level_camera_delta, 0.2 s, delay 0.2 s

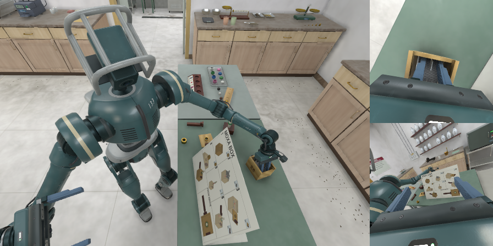R -242 467 118, 91 7 42, 39 22 -89, 110. L 440 842 440, 11 94 -32, -94 0 -34, 28. Base. Camera 894, 2 74 67, 100 -2 0

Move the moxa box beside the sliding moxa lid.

R500500500 L486447531494498498500 B500500500
